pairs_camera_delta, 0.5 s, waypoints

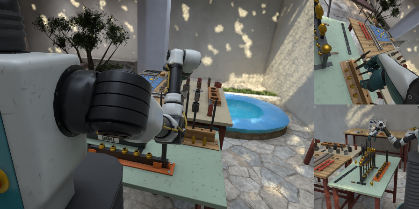R 85 -41 901, 1 92 40, -39 -36 85, 39, tips 15 20 125, 21 74 126, 4 74 125, -12 75 122, -28 77 109. Base. Camera 585, 4 -93 -38

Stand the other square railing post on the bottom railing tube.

position x=-13 y=-11 z=+115 rotation rx=-1.7 ry=+32.1 rz=+16.1 grip=-1 thumb thumb_x=+0 thumb_y=+0 thumb_z=+0 index index_x=+0 index_y=+0 index_z=+0 middle middle_x=+0 middle_y=+0 middle_z=+0 little little_x=+0 little_y=+0 little_z=+0
